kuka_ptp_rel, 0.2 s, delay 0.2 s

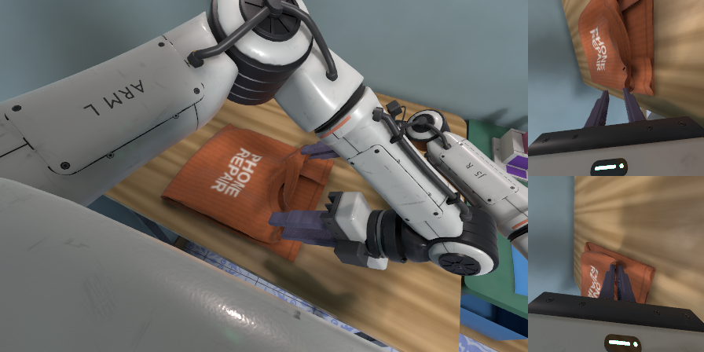R joints 59 12 -68 57 -77 55 -155, 560 97 839, 1 79 -61, -1 -61 -79, 7. L joints 96 -18 -120 85 106 -110 96, 325 76 890, 2 79 -61, -2 -61 -79, 34. Torso joints 357. Base. Head 24 54. Camera 136 30 1315, 53 24 -81, 41 -91 0

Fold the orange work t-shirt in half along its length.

R: PTP_REL {A1 0.02, A2 0.03, A3 0.00, A4 0.05, A5 0.00, A6 0.01, A7 0.05}
L: PTP_REL {A1 0.57, A2 0.03, A3 0.76, A4 0.20, A5 0.46, A6 -0.63, A7 0.11}
